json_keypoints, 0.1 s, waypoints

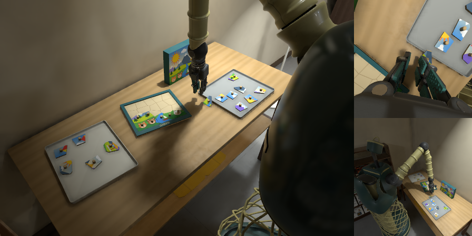R 468 -542 86, -7 -13 -99, -96 28 4, 22. Base. Camera 307 462 859, 19 -69 -69, -96 -27 0
{"arm": {"points": [476.7, -526.8, 204.2, 488.0, -548.0, 84.8, 447.5, -536.1, 86.3]}, "base": [0.0, 0.0, 0.000]}

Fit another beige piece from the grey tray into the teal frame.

{"arm": {"points": [459.3, -507.8, 197.5, 462.6, -542.9, 80.8, 422.4, -530.9, 83.7]}}
